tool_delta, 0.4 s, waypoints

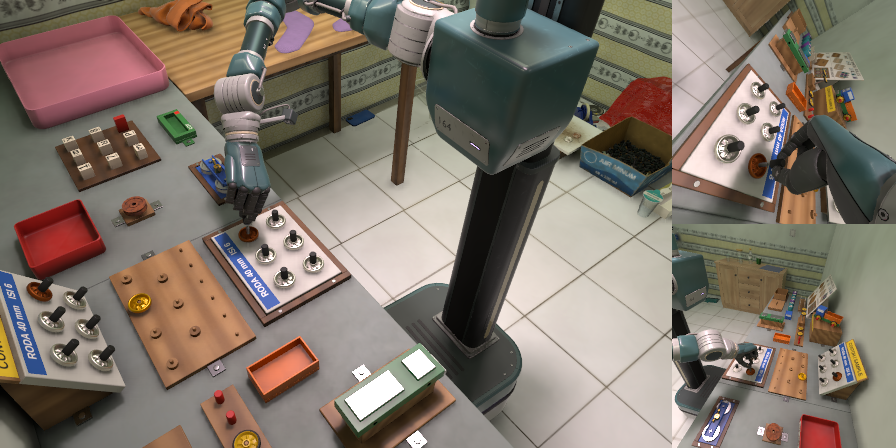R -173 692 702, -28 93 -22, 45 -7 -89, 1, tips 15 34 124, 16 55 125, 7 45 63, -10 42 56, -22 41 51. Base. Camera 765, 0 71 70, 100 0 0

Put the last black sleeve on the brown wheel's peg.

R501500503500501500499t502513495i502488495m500500500r499501499l500500500 B500500500
